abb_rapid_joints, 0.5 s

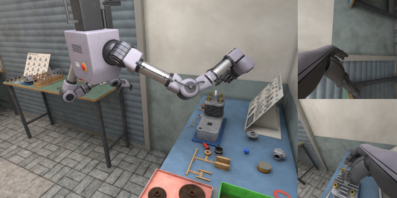R joints 40 45 73 87 -96 -10, 551 -433 291, -22 56 -80, 91 41 3, 26, tips 15 26 124, 22 68 126, 5 67 125, -11 40 66, -27 37 59. L joints -30 12 139 158 60 165, 344 282 110, 24 63 -74, -96 26 -8, 96, tips 15 12 123, 26 -105 124, 5 -106 125, -16 -106 122, -40 -102 103. Torso joints 482. Base. Camera -464 -997 707, 58 70 -42, 75 -66 -6
T_ROB_R: MoveAbsJ [39.9,45.1,73.0,87.5,-95.9,-10.2], vmax, fine, tool0;
T_ROB_R: g_MoveTo 26.4;
T_ROB_R: Set_thumb [15.0,25.7,124.3];
T_ROB_R: Set_index [22.3,67.6,125.6];
T_ROB_R: Set_middle [5.0,66.7,125.5];
T_ROB_R: Set_ring [-11.3,40.3,65.7];
T_ROB_R: Set_little [-27.0,37.5,59.0];
T_ROB_L: MoveAbsJ [-29.8,12.2,139.1,158.3,60.5,164.9], vmax, fine, tool0;
T_ROB_L: g_MoveTo 96.0;
T_ROB_L: Set_thumb [15.0,12.0,123.1];
T_ROB_L: Set_index [25.9,-105.4,124.4];
T_ROB_L: Set_middle [5.0,-106.2,125.3];
T_ROB_L: Set_ring [-16.1,-106.3,121.7];
T_ROB_L: Set_little [-39.7,-102.0,103.2];
Set_torso [482.3];
Set_base [0.0,0.0,0.0];

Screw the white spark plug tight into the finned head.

T_ROB_R: MoveAbsJ [41.2,42.9,78.1,80.2,-100.6,-24.9], vmax, fine, tool0;
T_ROB_R: g_MoveTo 23.3;
T_ROB_R: Set_thumb [15.0,27.9,124.2];
T_ROB_R: Set_index [22.2,65.6,125.6];
T_ROB_R: Set_middle [5.0,65.8,124.9];
T_ROB_R: Set_ring [-11.5,40.4,65.1];
T_ROB_R: Set_little [-27.4,37.9,58.3];
Set_base [0.1,-0.1,0.0];
